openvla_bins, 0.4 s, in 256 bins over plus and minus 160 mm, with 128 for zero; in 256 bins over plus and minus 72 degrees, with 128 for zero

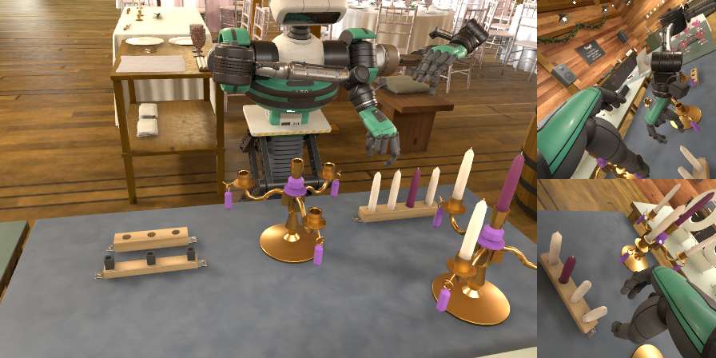R 302 -60 1178, -4 87 50, 65 40 -65, 45, tips 15 17 125, 23 77 126, 6 77 126, -10 40 66, -22 39 60. L 418 -252 1152, -40 91 12, 61 17 77, 96, tips 15 12 123, 21 -106 124, 4 -106 125, -13 -107 122, -28 -104 102. Base. Camera 716, 4 -87 -49

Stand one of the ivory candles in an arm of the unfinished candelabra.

133 140 141 128 126 128 119 128 128 128 128 128 128 128 128 128 128 128 128 128 128 128 128 128 128 128 128 128 255 128 128 128 128 128 128 128 128 128 128 128 128 128 128 128 128 128 128
